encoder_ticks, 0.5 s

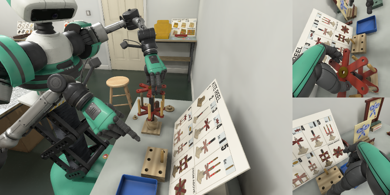R joints 28 43 -13 133 -154 86 -89, 526 -193 224, 42 51 -75, 77 -64 -1, 72, tips 15 -12 123, 15 106 124, 6 43 75, -10 40 69, -22 39 62. L joints 124 44 -110 107 99 -47 14, 515 48 232, -2 -1 -100, -66 75 1, 55, tips 15 -11 125, 23 -81 126, 7 -82 126, -10 -43 56, -22 -41 51. Torso joints 218. Base. Camera 722 -513 549, -33 79 -52, 93 37 -3
2372,2537,1896,3563,299,3023,1035,72,15,-12,123,15,106,124,6,43,75,-10,40,69,-22,39,62,3455,2547,797,3266,3173,1517,2203,55,15,-11,125,23,-81,126,7,-82,126,-10,-43,56,-22,-41,51,218,0,0,2048

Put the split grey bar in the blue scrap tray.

2415,2511,1783,3595,229,3070,1109,43,15,7,125,15,85,126,6,43,74,-10,40,67,-21,39,60,3444,2628,796,3269,3234,1501,2060,40,16,-27,123,24,-73,125,5,-73,124,-10,-44,55,-21,-41,52,221,0,0,2048
